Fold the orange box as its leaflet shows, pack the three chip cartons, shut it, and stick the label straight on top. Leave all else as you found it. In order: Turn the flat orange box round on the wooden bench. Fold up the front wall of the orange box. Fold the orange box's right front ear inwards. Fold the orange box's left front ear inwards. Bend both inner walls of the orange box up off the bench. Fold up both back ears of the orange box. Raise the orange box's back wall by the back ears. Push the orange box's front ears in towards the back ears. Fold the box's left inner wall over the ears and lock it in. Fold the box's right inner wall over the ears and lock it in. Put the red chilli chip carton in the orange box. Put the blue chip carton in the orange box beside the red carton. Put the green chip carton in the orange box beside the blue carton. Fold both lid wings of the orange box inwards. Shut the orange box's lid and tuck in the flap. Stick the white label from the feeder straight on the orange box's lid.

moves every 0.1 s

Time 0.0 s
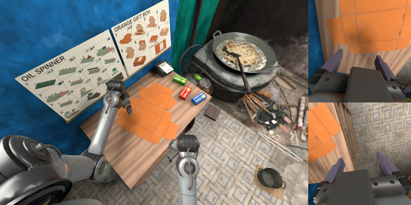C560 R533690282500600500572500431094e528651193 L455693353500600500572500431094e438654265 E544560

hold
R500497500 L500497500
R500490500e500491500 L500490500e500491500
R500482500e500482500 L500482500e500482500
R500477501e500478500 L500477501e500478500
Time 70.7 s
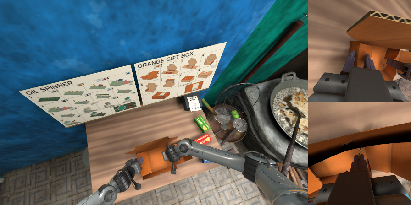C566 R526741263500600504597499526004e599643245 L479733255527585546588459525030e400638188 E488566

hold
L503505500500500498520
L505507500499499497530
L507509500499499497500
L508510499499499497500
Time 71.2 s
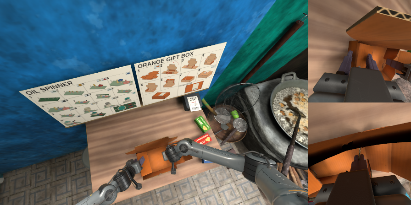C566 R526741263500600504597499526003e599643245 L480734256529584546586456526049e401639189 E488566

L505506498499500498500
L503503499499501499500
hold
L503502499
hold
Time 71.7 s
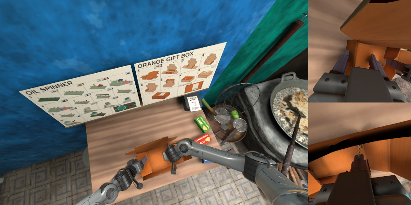C566 R526741263500600504597499526003e599643245 L481736255531584544585455526060e402640189 E488566

hold
L502505497499499505490
L500509494500497510490
L499512494504496514490
L496515495507496517500
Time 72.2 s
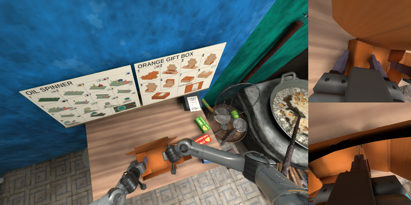C566 R526741263500600503596499526003e599643245 L482737255516585551590466529059e407643188 E488566

L493517496506496520500e533516508
L491520497505496524490e540518513
L489521497503498526490e545518514
L486522497500499527490e544516514
L484523498499499521490
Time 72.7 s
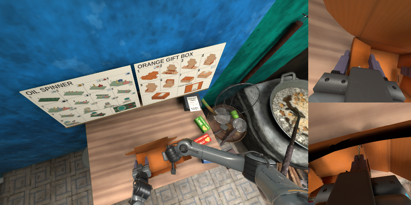C566 R526741263500600504596499526003e599643245 L482737255488577563595490531056e423649192 E488566

R499500499500500500500 L499500499500500500500
L499500499498500498500
L499504500498500503490
L499505501499500504490
L499505501499500504490
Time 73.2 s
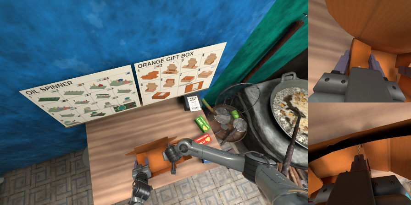C566 R526741263500600504597499526003e599643245 L482735254491577563594486531056e422649192 E488566

L499505501498500504460
L499505501498500503460
L499505500499500503460
hold
hold
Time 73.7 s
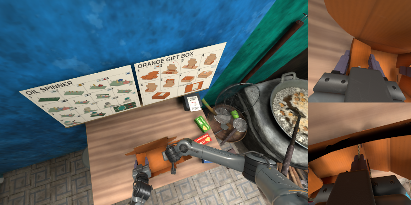C566 R526741263500600504597499526003e599643245 L482736254490577563594487531055e423650192 E488566

hold
hold
L499504501
L499504501499500501500
hold
L500504501
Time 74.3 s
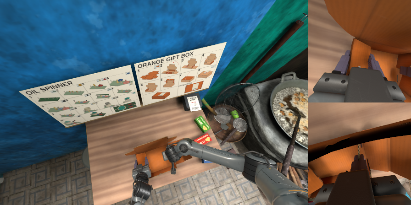C566 R526741263500600504597499526003e599643245 L482736254489577563594488531053e423650192 E488566

hold
hold
hold
hold
hold
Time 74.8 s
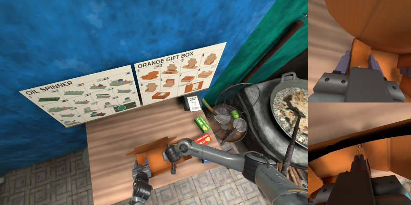C566 R526741263500600504597499526003e599643245 L482736254489577563594488531052e423650192 E488566

hold
hold
hold
hold
hold
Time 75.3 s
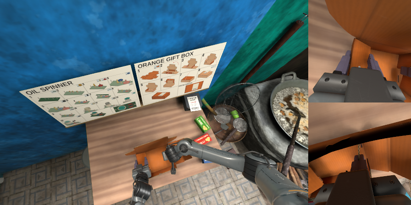C566 R526741263500600504597499526003e599643245 L481736254489577562594488531050e424650192 E488566

R500500499500499500513 L501504501499501500510
L501502501495501497506
R501497500500497501516 L501500502491501495500
R506481503500488501500 L500499502493501496500
R511466506501477501517
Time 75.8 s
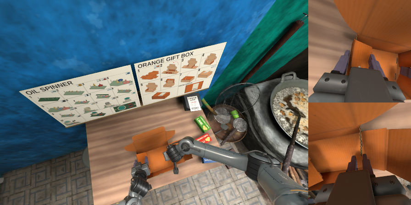C566 R528735264499600504593500537022e601642246 L482735255495583556594485531056e418648192 E488566

R511468505501469500500
R507478501501465499505e508486519
R502490500501464498500
R501498500500463498504
R500500500500463498500
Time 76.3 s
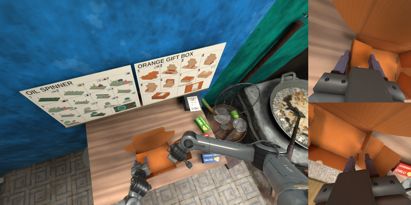C566 R530728265498600504548497588031e606635255 L482736255495583555594485531056e418648191 E488566

R501500500500463498505
R501501500500463498500
R501501500500463498504
R500501500500463498500e495491518
R500501500500465499500
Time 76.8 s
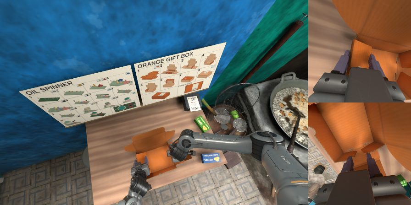C566 R531728265499600503479496598040e603631264 L481736255494583555594485531056e418648191 E488566

R500501500500479499500
hold
R499500500499499500500
hold
R500500500
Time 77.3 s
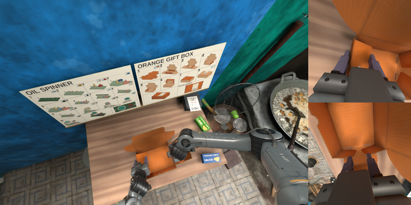C566 R531728265499600503467497594040e602630266 L481736255494583555594485531056e418648191 E488566

hold
hold
hold
R500500499
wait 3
R500509500502501501496
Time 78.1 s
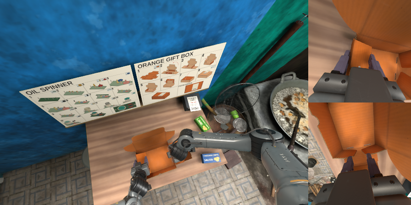C566 R531728264499600503467497594040e603630266 L481736255494583555594485531056e418648191 E488566

R499517500503501501489
R500516499
R498510499500500500484
R499507498498500499500
R500508496497500499493
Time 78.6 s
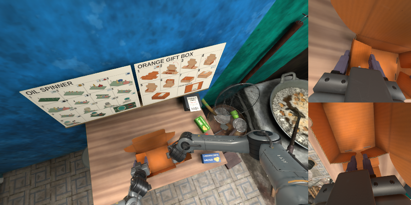C566 R530734265499600504468495595020e601631265 L481736255494583555594486531056e418648191 E488566

R501510496496500499500
R501508496496500499500
R501508496
hold
hold
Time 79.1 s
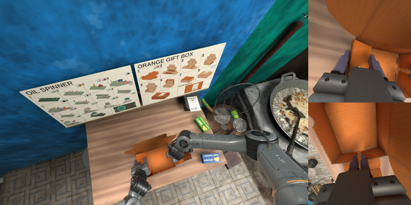C566 R530735264500600501468499595011e600632265 L481736255494583555594486531056e418648191 E488566

R501509497
R501511497 L500501499500500500496
R501511497 L499504499
L498507498500500500492
L497507498
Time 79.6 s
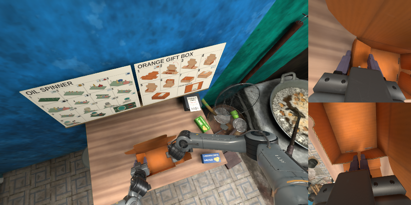C566 R530735264500600501468499595009e600632265 L481738255494583555594486531049e419648191 E488566

L498507498499501500493
L497508498499501501500e500500504
L498508498
L498505499500500501500
hold
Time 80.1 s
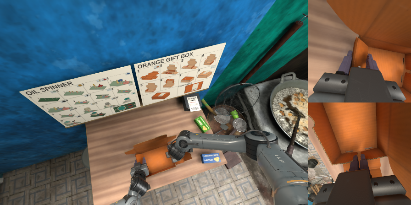C566 R530735264500600501468499595009e599632265 L480741254493583555594488531042e419648192 E488566

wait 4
L498500498
hold
hold
L496504497500500503482
L493507497501499507474
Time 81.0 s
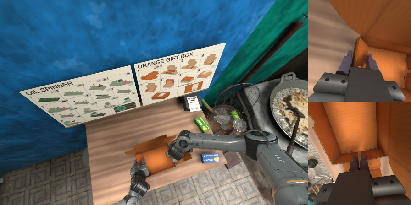C566 R530735264500600501468499595009e599632265 L479742254490583555595490531042e420648192 E488566

L494505497502499511500
L495502499502499513466
L494502499503500510500
L496502500504500505500
L498502501
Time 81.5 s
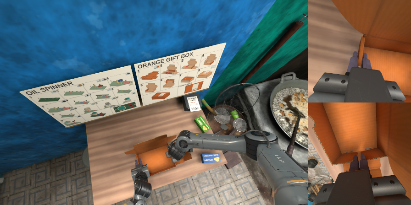C566 R530735264500600501468499595008e599632265 L476743254479577560595502531014e428651194 E488566

hold
hold
L497506501503500503506
L496510502506500503500
L495513502506499503500
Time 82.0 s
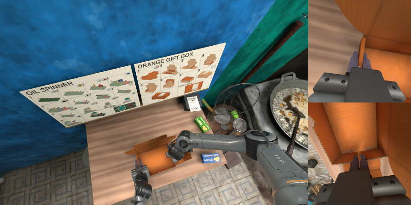C566 R530735264500600501468499595008e599632265 L476744254478574563595502531014e430651193 E488566

L494515501505499504500
L494513501506500504500
hold
hold
hold
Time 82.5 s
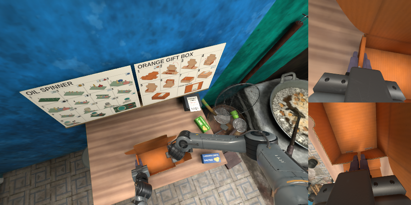C566 R530735264500600501468499595008e599632265 L476744254477574564595502532014e431652193 E488566

L493513501506500504500
L492514501507500504500
L492515501
L492515501507500505500
hold
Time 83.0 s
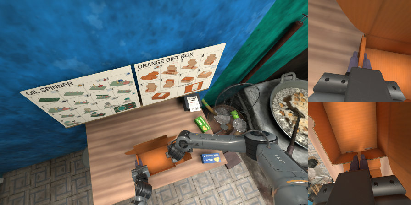C566 R530736264500600501468499595008e599632265 L476744254477574564595502532014e431652193 E488566

hold
hold
R502509497
hold
L493513501507500504500
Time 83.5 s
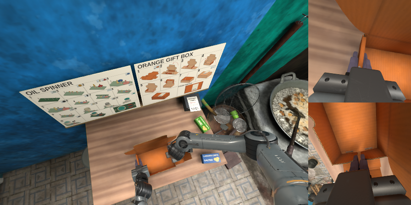C566 R530736264500600501468499595007e599632265 L476744254477574563595503532014e431652193 E488566

R499500498500500500500 L499500498500500500500
hold
R500503499
hold
hold
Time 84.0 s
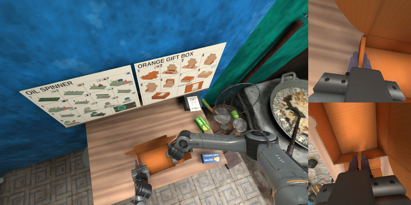C566 R529735264500600501468499595013e600632265 L476744253477575562595502532014e430651193 E488566

hold
R507487501502515502500 L499502502504500501500
R514473503503530505500 L498503503507499501500
R520476506500536507500
R521486508497536509500
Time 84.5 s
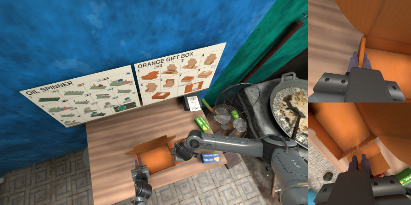C566 R536726266492600503511497599014e611629260 L476744254477573564595501533014e431652193 E488566

R523490510495536510500
R523490510494536511500e534479485
R523492511494536511503e531478485
R524495512494535511500e528478484
R527500514491533514500
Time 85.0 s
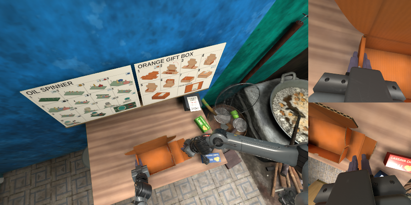C566 R548722272473596503570517569014e629618251 L476744254477573564594501533014e431652193 E488566

R531505516489531517500
R532508518489530519503 L499504502504500501500
R530509517490528518500
R519505510494517511500
R506502503498505504500
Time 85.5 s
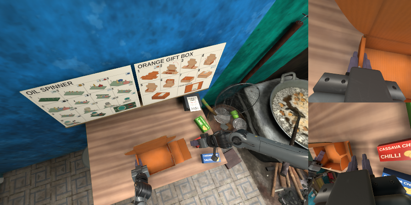C566 R562725280450586505584547528017e638610244 L476744254477573564594500533014e431652193 E488566

hold
hold
hold
hold
R489519497499500504504
R478536493497500509522
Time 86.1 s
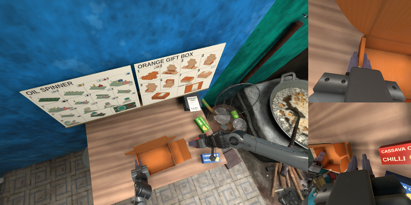C566 R559731279446584504581552527017e636613244 L476744254478573564595500533014e431652192 E488566

R470529489497500509500
R470511490498500506540
R471497490498499505530 L499504502
R466491488499499504522
R473489491499500503500
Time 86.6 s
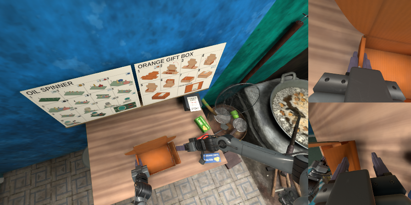C566 R543733273437578500575561526067e629623243 L476744254478573565595500533014e431652193 E488566

R472491490499500503500
R471495490500501502500e493508500
R472499490501501500500
R475502491502501499500
R480503493503502498503
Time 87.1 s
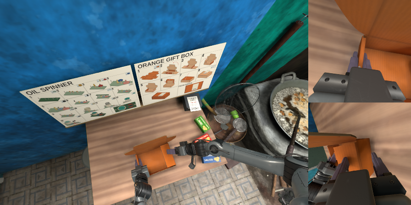C566 R528732269436577503575561525067e624628242 L476744254477573565595500533014e431652193 E488566

R488502496
R496501498
hold
hold
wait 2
R496507499503500494485
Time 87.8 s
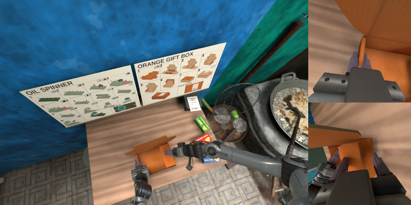C566 R526732268437577504575561525070e623629241 L476744254477573565594500533014e431652193 E488566

R492514498507501487476
R493515499511503486500
R497514501515505486464
R501513503517506488500
R501512502518505490490
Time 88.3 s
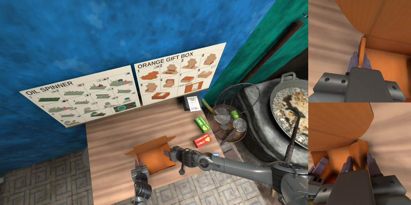C566 R525739268458587526589534530036e617636235 L476744254477573565594500533014e431652193 E488566

R498511502518504491490e481516487
R500510503518503490481
R502507504518502488500
R504503504516501487475
R504502504511501493500
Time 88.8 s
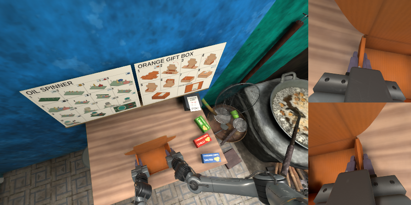C566 R526742270478580556594503533019e606644229 L476744254477573565594500533014e431652193 E488566

R501502504506501499500
R500503503
R500503503502500500500
hold
hold
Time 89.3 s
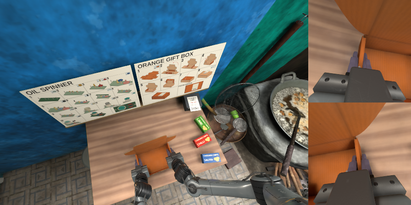C566 R527742270478577560594501533015e604645228 L476744254477573565594500533014e431652193 E488566

R500506503503501500505
R501508505505501501500
R501511505506500501500
R502512505505500501500
R503513505505500502500
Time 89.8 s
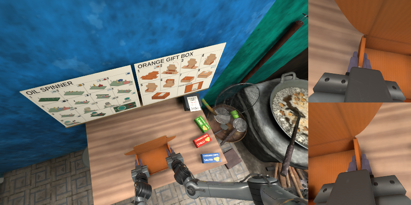C566 R527743271478574564595500532014e602646227 L476744254477573565594500533014e431652193 E488566

R503514506507499502500
hold
hold
R502509504504500501500
R501506503503500501500
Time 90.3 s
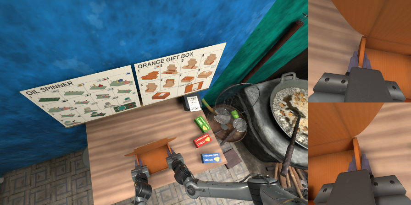C566 R527744271478574564595501532014e602646226 L476744254477573565594500533014e431652193 E488566

R501505504503500501500
R501505504
hold
hold
R500500500500500500500 L500500500500500500500
hold
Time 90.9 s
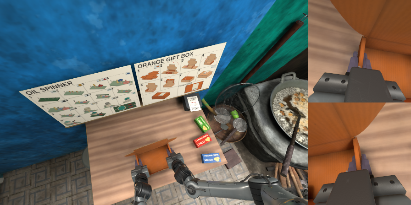C566 R527744271478575563595501532014e602646227 L476743254478573564594500533014e431651192 E488566

hold
hold
R500500500500500500500 L500500500500500500500
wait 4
R500500500500500500518 L500501500500500500518
hold
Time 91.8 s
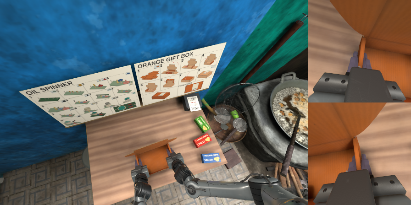C566 R527744271478575562595500532014e603646227 L476743254478573564595500533014e430651192 E488566

hold
R500501500
hold
L500500500
hold
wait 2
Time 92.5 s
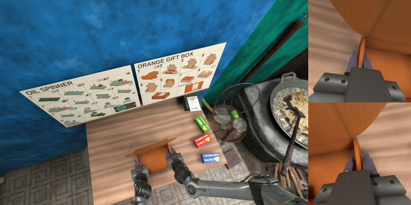C566 R527744271478575562595501532032e603646227 L476743254478574564595500533025e430651192 E488566

hold
hold
hold
R502492496499500500500 L502492495498500500500
R506477486491500497500 L505477485490500497500
R510467480483499494500 L505465478484501494500
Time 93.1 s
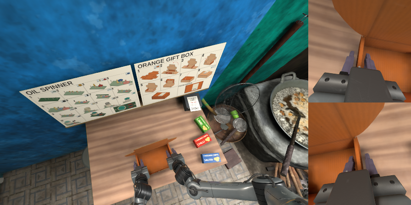C566 R528739268480579558595501532032e607643227 L477738250479578559595501533032e426650191 E488566

R512463481481497492500 L502461478482504493500e461488496
R517471490485489492507 L497466483489511494505e456483496
R525485503492478493500 L491476490502520495500e451476494
R531496513496472494514 L487483495510526495509e447469494
R533500516497470495500 L484485496512528495500e447464497
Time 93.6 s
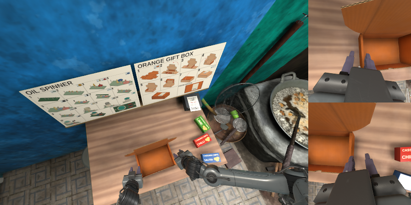C566 R540727265481592533581496558035e626629234 L474722242502585553600494505032e401639188 E488566

R534500517497469495516 L483484496513528494513e451461500
R536501517497469494500 L484484494513528494500
R536501517497470494506 L485485495512529494504
R535501517497470494500 L486486497512529494500
R535501517497470494507 L486487502510528496500
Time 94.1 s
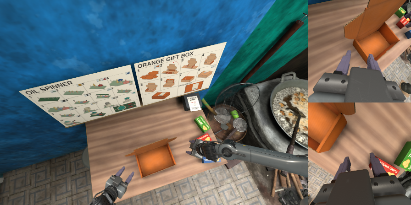C566 R559727274476596516535493594057e635614245 L466713240542568560587489451049e379618188 E488566

R536501516497470494500 L486489507506528501500
R536501517497470495506 L487491517502528506500
R536500517497470495500 L488494527499528510500
R537500517498470494506 L489495533497528512500e494483535
R537500517498470494500 L489496536497528514500
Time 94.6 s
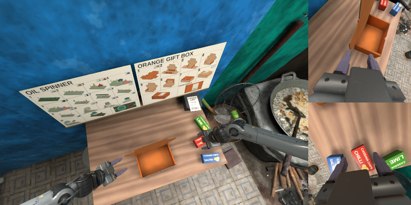C566 R579727283483598499476497597076e636607252 L459708250560573533550498414049e371604199 E488566

R527500513498477496500 L490497529497522511500
R512500506499490498500 L495499514498510506500
hold
R500501498
hold
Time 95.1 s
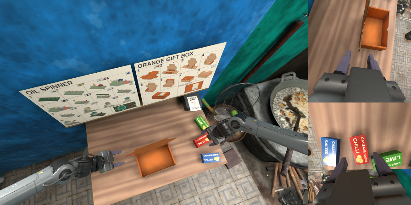C566 R586727287487599494457500590076e635607255 L456708257557580520532500405049e372603208 E488566

L500500502
hold
L500500502
L501500503
hold
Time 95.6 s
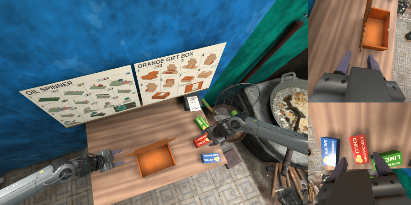C566 R586727287487599494457500590076e635607255 L457708258557580520533501405049e372603209 E488566

hold
hold
R500521499500500500497
R499541499
R498541498e481523505
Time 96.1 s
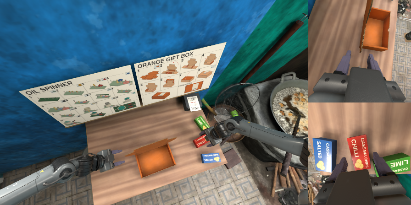C566 R586739286487599493457501590076e631612255 L457708258556580520533501405049e372603209 E488566

R500529500
R501515501
hold
hold
R501499501500501500497
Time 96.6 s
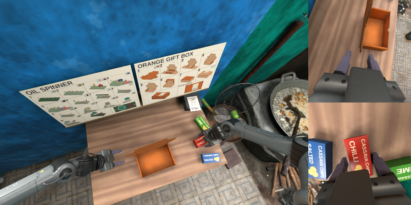C566 R586744286487599494457500590070e627617256 L457708258557580520533501405049e372603209 E488566

hold
R500500500500500500497
hold
R500500500500500500497
R500500500
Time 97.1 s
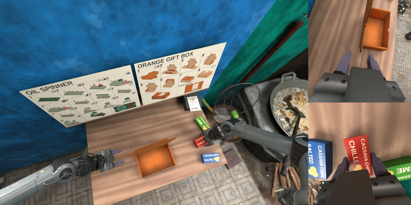C566 R586744287487599494458500591064e627617256 L457708258557580520533501405049e372603209 E488566

R500500500500500500497
hold
R500500500500500500497
hold
R500500500500500500497
